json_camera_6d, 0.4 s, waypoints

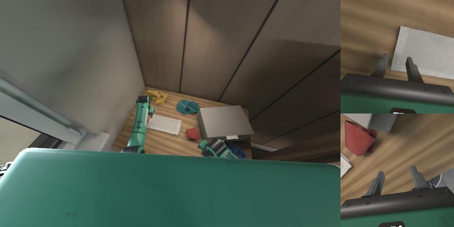R 217 246 743, -3 38 92, 70 67 -26, 59. L -181 23 955, 0 52 85, 97 20 -13, 40. Base. Head 3 58. Camera 1701, 0 -53 -85
{"right": {"position": [0.217, 0.246, 0.743], "rotation": [0.717, -0.637, 0.283, 0.696, 0.670, -0.258], "gripper": 0.059}, "left": {"position": [-0.181, 0.023, 0.955], "rotation": [0.234, -0.830, 0.506, 0.972, 0.197, -0.126], "gripper": 0.040}, "base": [0.000, 0.000, 0.000], "head": [0.052, 1.011]}

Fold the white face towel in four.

{"right": {"position": [0.218, 0.246, 0.743], "rotation": [0.717, -0.637, 0.283, 0.696, 0.670, -0.258], "gripper": 0.060}, "left": {"position": [-0.181, 0.056, 1.005], "rotation": [0.234, -0.829, 0.507, 0.963, 0.125, -0.240], "gripper": 0.040}, "base": [0.000, 0.000, 0.000], "head": [0.054, 1.011]}
